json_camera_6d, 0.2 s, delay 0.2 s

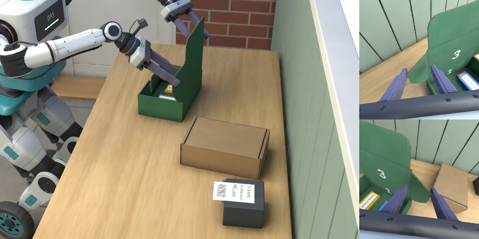R -16 -143 1776, 78 51 37, 3 56 -83, 64. L 78 -305 2014, 62 79 -4, -61 45 -65, 64. Base. Camera 1869, 1 -82 -57
{"right": {"position": [-0.016, -0.143, 1.776], "rotation": [0.628, -0.656, -0.420, 0.030, 0.559, -0.829], "gripper": 0.064}, "left": {"position": [0.078, -0.305, 2.014], "rotation": [0.496, -0.430, -0.755, -0.611, 0.445, -0.655], "gripper": 0.064}, "base": [0.000, 0.000, 0.000]}

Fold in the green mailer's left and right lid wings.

{"right": {"position": [-0.041, -0.161, 1.803], "rotation": [0.624, -0.599, -0.502, -0.120, 0.561, -0.819], "gripper": 0.037}, "left": {"position": [0.039, -0.299, 2.004], "rotation": [0.554, -0.476, -0.684, -0.479, 0.489, -0.729], "gripper": 0.037}, "base": [0.000, 0.000, 0.000]}
